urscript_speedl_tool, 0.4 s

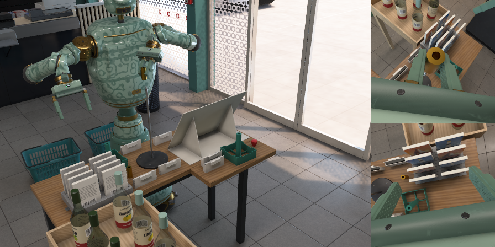R -469 633 1367, 29 88 -37, -79 0 -61, 110. L -206 546 1575, -30 62 -72, -92 0 38, 23. Base. Camera 1772, -2 46 89, 100 3 0

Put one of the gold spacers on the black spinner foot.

speedl(in_tool([0.000, 0.000, 0.000, 0.00, 0.00, 0.00]), a=5) # right
rq_move(0) # right
speedl(in_tool([-0.037, -0.002, 0.026, -0.01, 0.01, 0.02]), a=5) # left
rq_move(213) # left
set_base([0.000, 0.000, 0.000])
